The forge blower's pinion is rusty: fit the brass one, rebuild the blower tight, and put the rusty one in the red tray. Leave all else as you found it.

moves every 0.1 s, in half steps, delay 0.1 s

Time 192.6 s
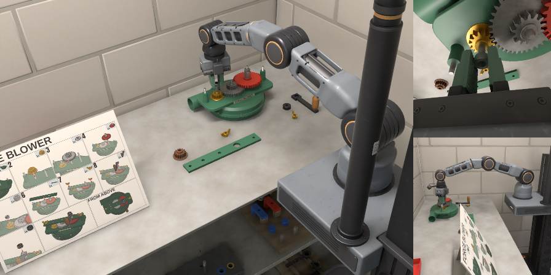C538 R495729605500600500597500525017e544660539

R500522500
R500524500
R500516500
hold
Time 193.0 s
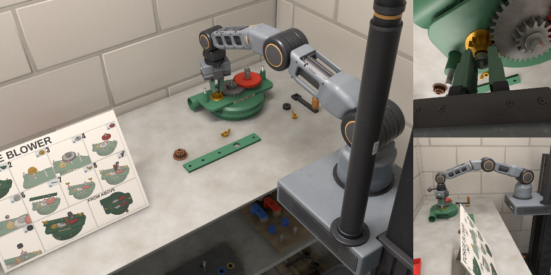C538 R495733605500600500597500525017e544662540

hold
R500500500500500500518
hold
hold
hold
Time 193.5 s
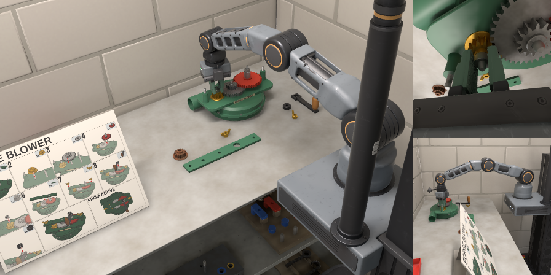C538 R495734605500600500597500525025e544662540

hold
hold
R501486498500498500500
R500462496500496500500
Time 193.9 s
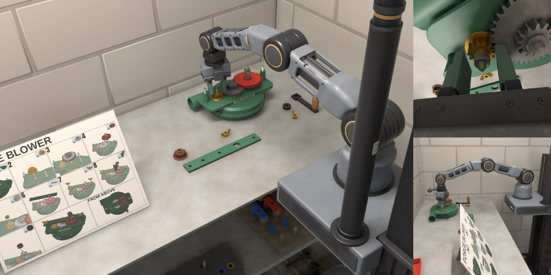C538 R495733605500600500597500525035e544661539

R503450476500476500522
R504456442500444500500
R507476414500418500500
R509498398500404500500
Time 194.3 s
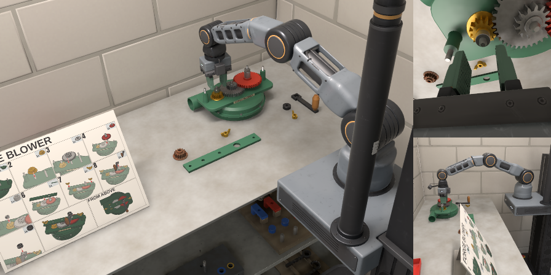C538 R496725597500600500586500551035e546645532

R511518395498400499500
R512530393498400499500
R511538395498402499500
R509544398498402499500
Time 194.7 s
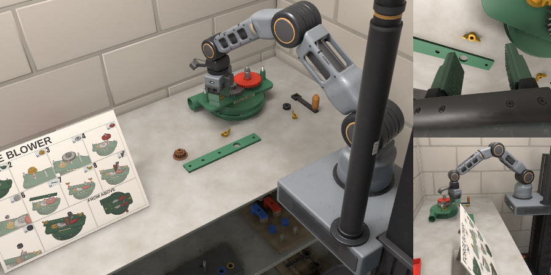C538 R498729574500600500530500596057e548633521

R509552403498406499500
R509560407500412500500
R507558425500430500500
R505552452498454499500
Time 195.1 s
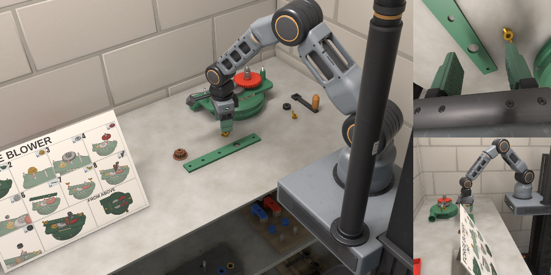C538 R500740554500600501464499593057e545630515

R504538477498476499500
hold
R501502498500498500500
hold
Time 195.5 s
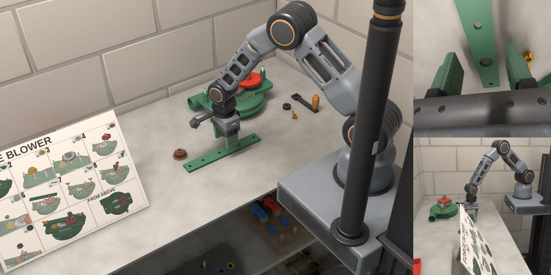C538 R500747549500600500450500586057e543632515

hold
R490516494
R481530489
R481540489
